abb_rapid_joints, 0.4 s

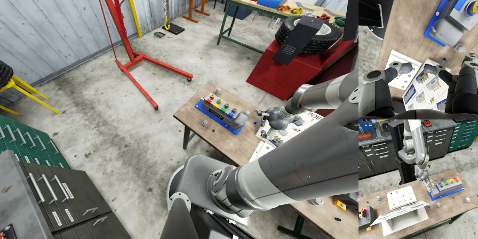R joints 18 8 -6 127 -11 51 -43, 430 -159 206, 2 0 -100, 100 8 2, 25, tips 0 -25 158, 30 117 164, 0 23 160, -30 122 160. Torso joints 819. Base. Camera 1 180 820, 46 17 -87, 35 -94 0
MoveAbsJ [17.6,7.9,-6.3,127.2,-11.5,51.3,-43.4], vmax, fine, tool0;
g_MoveTo 25.1;
Set_thumb [0.0,-25.4,157.9];
Set_index [30.3,116.8,163.8];
Set_middle [0.0,23.0,160.1];
Set_ring [-30.3,122.0,159.5];
Set_torso [818.8];
Set_base [0.0,0.0,0.0];

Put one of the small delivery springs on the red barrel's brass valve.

MoveAbsJ [20.0,7.5,-12.6,129.9,-10.0,48.6,-20.5], vmax, fine, tool0;
g_MoveTo 25.4;
Set_thumb [0.0,-25.3,157.5];
Set_index [30.3,121.0,159.8];
Set_middle [0.0,23.4,160.2];
Set_ring [-30.3,125.2,156.7];
